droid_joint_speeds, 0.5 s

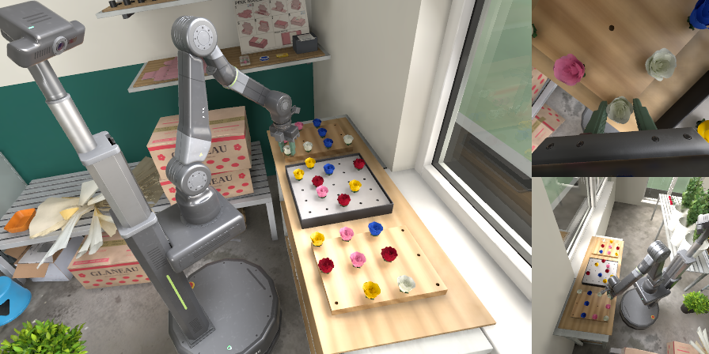R joints -5 27 105 1 41 -11, 475 -26 59, 12 3 -99, 26 -97 0, 41. Torso joints 456. Base. Camera -156 -852 751, 41 67 -62, 79 -60 -12

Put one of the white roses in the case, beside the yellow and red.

[0.00, -0.11, -0.05, 0.00, 0.16, 0.00, 0.68, 0.000, 0.000, 0.000, 0.000]
